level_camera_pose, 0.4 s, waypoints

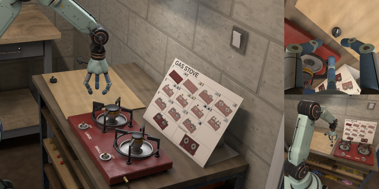R -136 863 1699, 0 100 0, 81 0 59, 47, tips 0 -32 147, 28 16 147, -27 16 147. Base. Camera 988, 3 46 89, 100 -7 0
R466716675500600500581500559047t500500500i500500500m500500500 B500500500

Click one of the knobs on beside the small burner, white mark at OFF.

R467734679500600500583500556048i501501500
